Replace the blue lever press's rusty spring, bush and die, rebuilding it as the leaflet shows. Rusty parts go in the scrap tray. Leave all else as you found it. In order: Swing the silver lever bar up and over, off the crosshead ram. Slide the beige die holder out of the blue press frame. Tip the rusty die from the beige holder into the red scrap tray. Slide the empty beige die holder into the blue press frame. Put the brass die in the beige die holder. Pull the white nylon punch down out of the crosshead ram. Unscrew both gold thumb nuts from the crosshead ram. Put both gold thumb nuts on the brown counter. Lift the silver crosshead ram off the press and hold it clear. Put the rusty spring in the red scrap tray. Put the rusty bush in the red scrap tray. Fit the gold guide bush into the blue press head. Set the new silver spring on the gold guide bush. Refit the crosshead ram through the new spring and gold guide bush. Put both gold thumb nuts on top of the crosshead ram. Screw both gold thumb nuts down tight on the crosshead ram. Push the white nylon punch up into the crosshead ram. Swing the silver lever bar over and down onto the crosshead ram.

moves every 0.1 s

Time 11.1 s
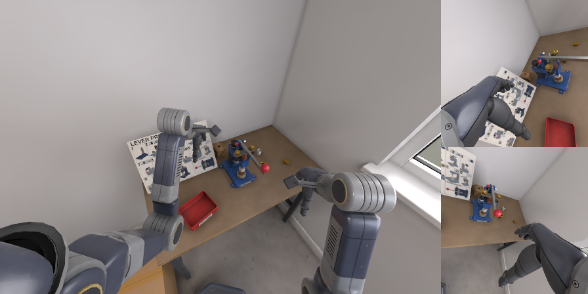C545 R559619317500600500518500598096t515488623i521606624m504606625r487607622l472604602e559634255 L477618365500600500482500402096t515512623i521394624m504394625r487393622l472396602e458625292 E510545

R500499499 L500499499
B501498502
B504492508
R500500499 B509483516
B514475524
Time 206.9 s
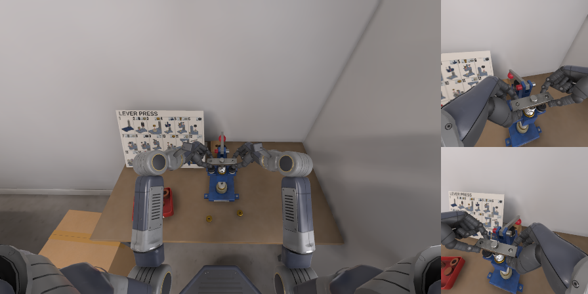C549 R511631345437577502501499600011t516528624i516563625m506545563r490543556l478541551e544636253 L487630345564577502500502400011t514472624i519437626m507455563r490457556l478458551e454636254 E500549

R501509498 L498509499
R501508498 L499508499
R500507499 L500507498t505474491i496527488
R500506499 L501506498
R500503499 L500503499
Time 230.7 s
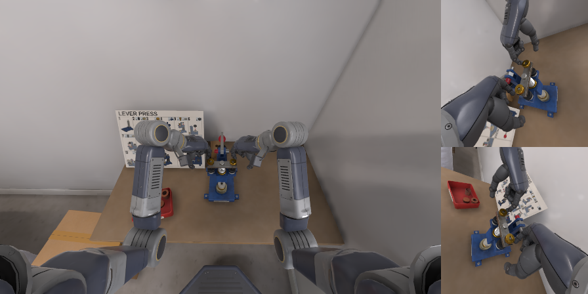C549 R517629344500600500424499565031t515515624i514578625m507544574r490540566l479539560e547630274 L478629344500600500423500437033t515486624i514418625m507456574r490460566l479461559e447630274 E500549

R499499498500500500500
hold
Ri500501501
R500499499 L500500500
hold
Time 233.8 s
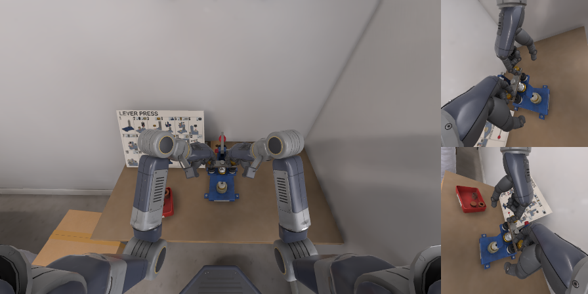C549 R512629337500600500424500565032t515515624i515580626m507544574r490540566l479539560e547632270 L482629336500600500423501437031t515486624i516423625m507456574r490460566l479461559e448632270 E500549

R503500516 L486500512i498498501
R509500516 L488500517
R515500514 L495501519i497492501
R519500509 L503501517i498492500
R519500499i499495500 L511500509i500498500
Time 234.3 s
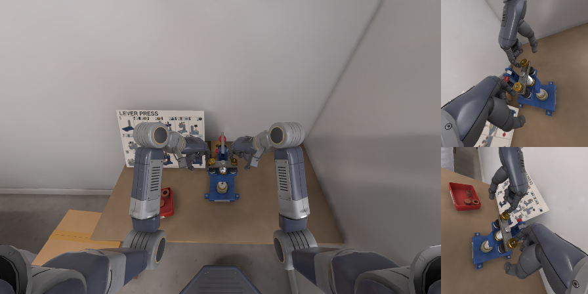C549 R516629343500600500424500565033t515515624i515582626m507544574r490540566l479539560e548630274 L478630343500600500423500437033t515486624i514419626m507456574r490460566l479461559e448630274 E500549

R514499490i500495500 L515498500i501501500
R505498484i500498500 L515498491
R497499482i501499500 L513499487
R490500482 L510500483i501503500
R483500483i502502500 L505500480i502506500
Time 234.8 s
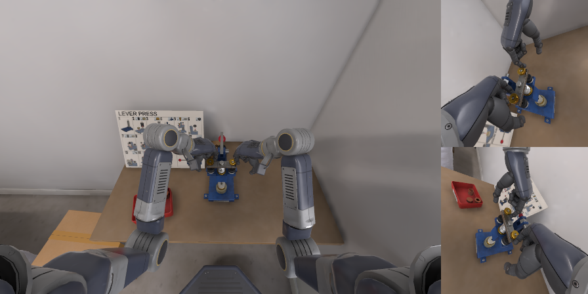C549 R518629337499600501425499566029t515514624i514574625m507544574r490540566l479539560e548632269 L485629340500600500423500436035t515486624i514416626m507456574r490460566l479461559e448631272 E500549

R480501490i502505500 L496500483
R481501499i501507500 L489500489i501505499
R487501508i500505500 L485500498i500501499
R494500513i500502500 L484500505i499499500
R503499515i499500500 L486500512i498497500
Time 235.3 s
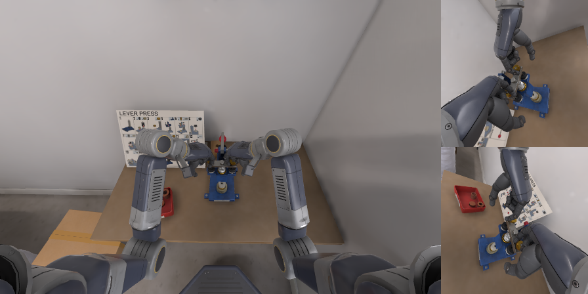C549 R511629338500600500424500565032t515515624i516581625m507544574r490540566l479539560e547632271 L481629336500600500422500437030t515486624i517425625m507456574r490460566l479461559e448632270 E500549

R509500515i499499500 L488500518i497495501
R515500514i498498500 L494501520i497492501
R518500510 L503501517i498491500
R518500500i499494500 L511499509i500498500
R514499490i500495500 L515498500i501501500
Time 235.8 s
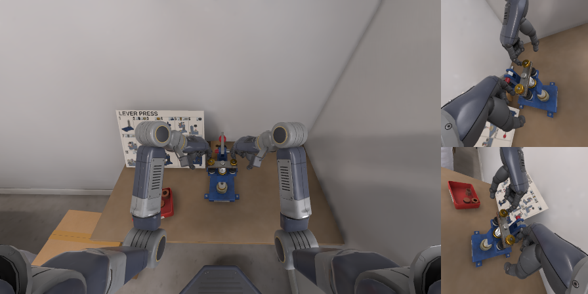C549 R518630343500600500424500565032t515515624i514580625m507544574r490540566l479539560e548630273 L479630344500600500423500437033t515486624i514418625m507456574r490460566l479461559e448630274 E500549

R506498484i500499500 L515499492
R497499481i501499500 L514499487
R489500482 L511500482i501503500
R483500484i502502500 L505500480
R480501490i502506501 L495500484i501505500
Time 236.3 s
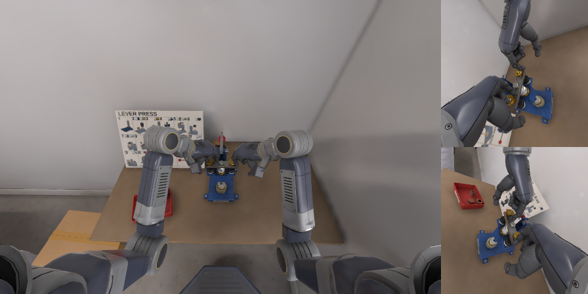C549 R516629336499600501425499566029t515515624i515573625m507544574r490540566l479539560e547633268 L485630338500600500423500436033t515486624i515419626m507456574r490460566l479461559e448631271 E500549

R481501498i501508501 L489500490i501504499
R487501508 L485500498
R494500513i499500500 L484500505i500501500
R503500515 L485499512i498499500
R509500516 L488500518i497496500
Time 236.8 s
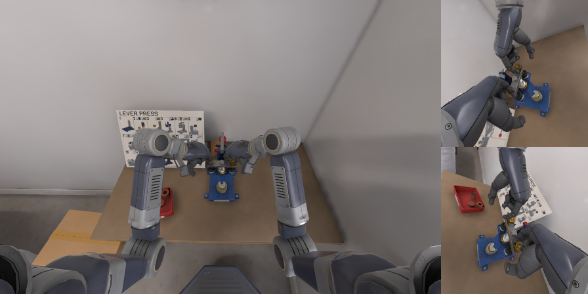C549 R511629339500600500424500565032t515515624i516580626m507544574r490540566l479539560e547631272 L480629337500600500422501437029t515486624i518427625m507456574r490460566l479461559e447632271 E500549

R515500515 L495501519i497492501
R518500510 L502501516i498492501
R514500503i499494499 L504499508
Li501500500
Ri500499500 Li501501500
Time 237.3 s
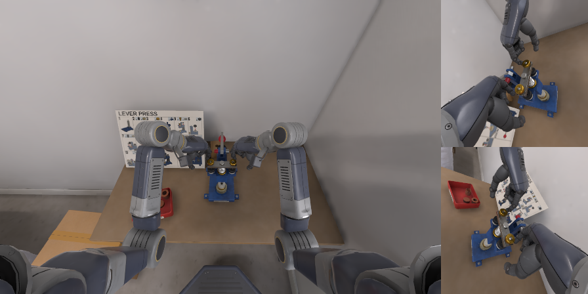C549 R517630344499600500424499565031t515514624i515578625m507544574r490540566l479539560e547630274 L478630344500600500423500437033t515486624i514419626m507456574r490460566l479461559e447630274 E500549

Ri500501500
hold
Ri501501500
R502499497 L504500500
R507499492 L510499499
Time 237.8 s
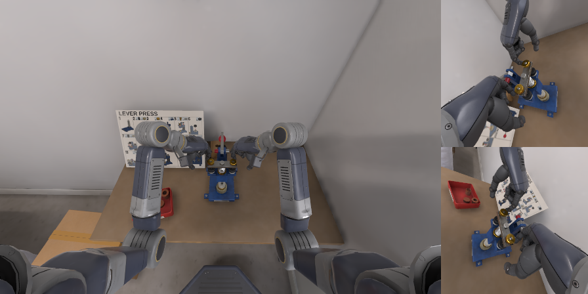C549 R517630343500600500424500565032t515515624i515580625m507544574r490540566l479539560e548630274 L479630344500600500423500436033t515486624i515420626m507456574r490460566l479461559e447630274 E500549

R507499487 L514499496
R502499483 L515499490
R494499481i502495501 L513499484
R486500480 L509499479i502503500
R479500482i503498501 L501499480i502506500
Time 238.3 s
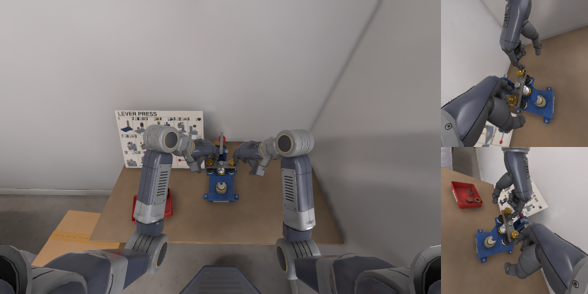C549 R518629337499600501425499567030t515515624i514576625m507544574r490540566l479539560e547632268 L485630340500600500423500436034t515486624i514417626m507456574r490460566l479461559e448631270 E500549

R478501492 L491500485
R483501504i500503500 L486501494i500501500
R491501512i499502499 L485501503
R499500515 L486500510i499499500
R507500516 L486499515i498497500
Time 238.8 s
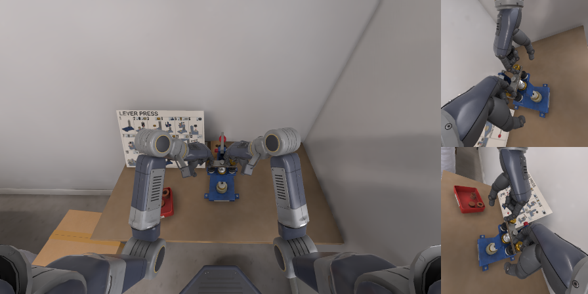C549 R511629339499600500424500565031t515515624i516578625m507544574r490540566l479539560e547632272 L480630337500600500422500437030t515486624i518426626m507456574r490460566l479461559e447632270 E500549

R513500516i499502500e498496508 L490500519i497494500
R517500513i498501500 L498501519i497492500e504495511
R521500505i498496500 L507500514i498494499
R524499496i499495500 L514499505i500499500
R519498488 L516498495i501501500
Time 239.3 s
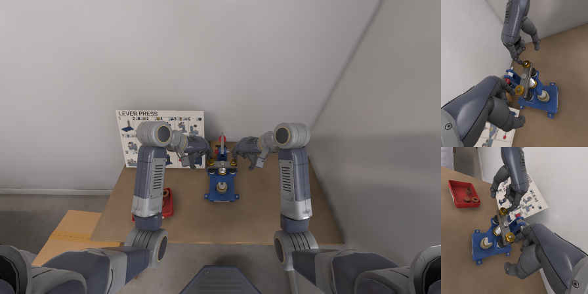C549 R520630343499600500424500565032t515515624i514580625m507544574r490540566l479539560e548631272 L480630344500600500423500437033t515486624i514419625m507456574r490460566l479461559e449630274 E500549

R509498481i500499500 L515499488
R498499482i501500500 L512500485i501502500
R488500491 L508500482i502505500
R484500495 L501500482i502507500
R485500492i500502500 L493500485i501508500
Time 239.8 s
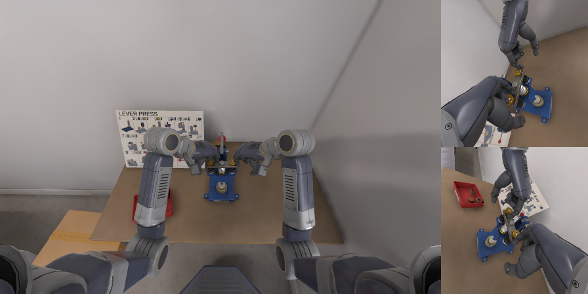C549 R519629337500600500424499565029t515515624i515574625m507544574r490540566l479539560e547632269 L485630337500600501423500436033t515486624i515419625m507456574r490460566l479461559e449632270 E500549

R483500491i500506501 L487500492i500505500
R481500496i500507501 L483500500i500501500
R483501503i500508500 L483500508i499499500
R490501510i500503500 L485500516i498497500
R498500515 L491501519i497494500
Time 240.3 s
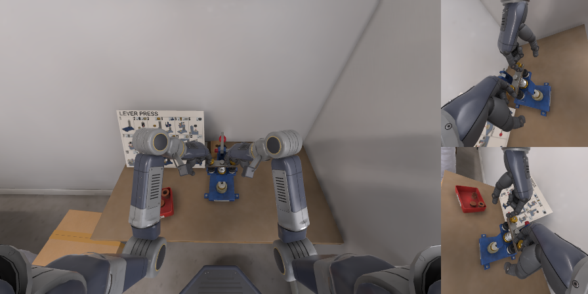C549 R512630338500600500424500565032t515515624i515581625m507544574r490540566l479539560e546632271 L478630339500600500422501437029t515486624i517428625m507456574r490460566l479461559e448632271 E500549

R506500517i500499500 L499501519i497491500
R512500515i500498500 L507500513i498491500
R517500510 L513498505i500497500
R515500504i500496500 L516498497i501501500
Ri500496500 L516499490
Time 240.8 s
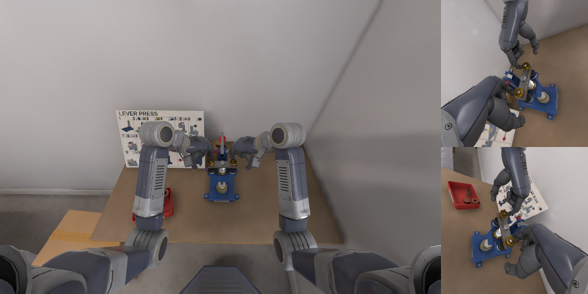C549 R517630344499600500424500565033t515515624i515581626m507544574r490540566l479539560e547630273 L482630344500600500423500437033t515486624i514419625m507456574r490460566l479461559e449630274 E500549

R502499498 L513499484
R500499498 L508500481i502504500
L501500479i502507501
Ri500500499 L494500477i502509501
L487500483i501507500
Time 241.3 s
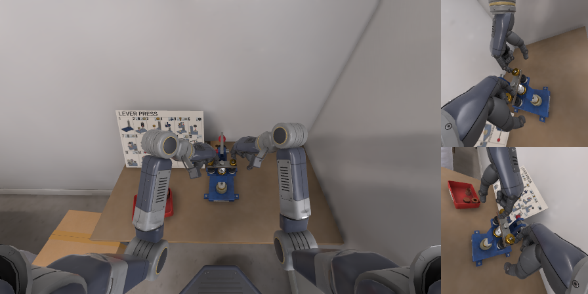C549 R517630344499600500424499565032t515515624i515579625m507544574r490540566l479539560e547630274 L484630335500600501423500436032t515486624i515421626m507456574r490460566l479461559e449633268 E500549

L481500493i500501500
Ri501500500 L484499504i499498500
Ri501500501 L494500512i499497500
L499500515
L496500514
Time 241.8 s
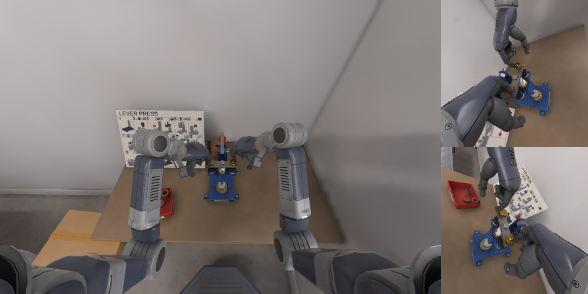C549 R517630344500600500424499565032t515515624i515580626m507544574r490540566l479539560e547630274 L479630337500600500422500437029t515486624i516427625m507456574r490460566l479461559e448632270 E500549

L495500516i498493500
Ri501498500 L499501518i498490500
L506501514i499489500
L512500506
L515498497i501500500
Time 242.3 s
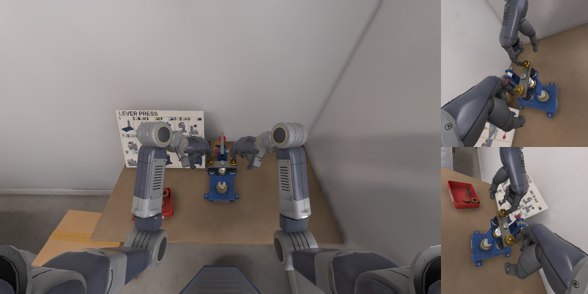C549 R517630344500600500424500565032t515515624i515579626m507544574r490540566l479539560e547630273 L480630344500600500423500437034t515486624i515418625m507456574r490460566l479461559e448630274 E500549

L516498490i500503500
L513500484
L508500481i501505500
L502500479i502507500
L494500478i502509500
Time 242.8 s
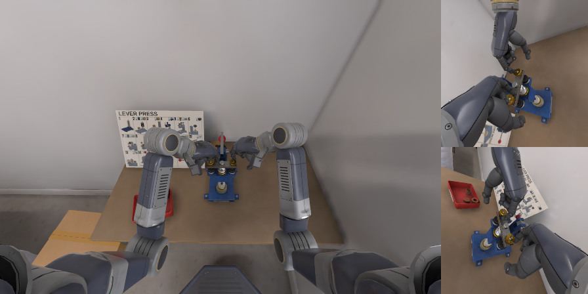C549 R517630344499600500424499565032t515515624i515580626m507544574r490540566l479539560e547630273 L486630337500600501423500436034t515486624i515418625m507456574r490460566l479461559e449632269 E500549

L486500483i501506500
Ri500498499 L481500493i500501500
L484500503i499498500
L494500511
L499499515
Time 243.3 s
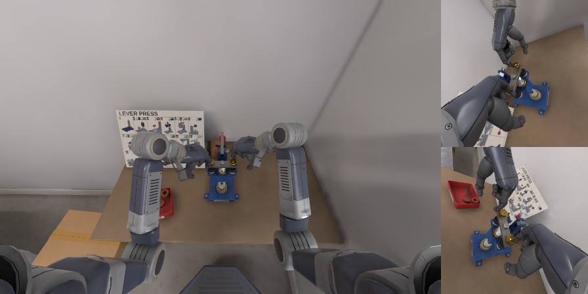C549 R517630344500600500424500565032t515515624i515579625m507544574r490540566l479539560e547630274 L479630335500600500423500436032t515486624i515422625m507456574r490460566l479461559e448633268 E500549

L496499514i500498500
L495500516i499492501
Ri501498501 L499501518i498490501
L503501514i498489501
Li499492500
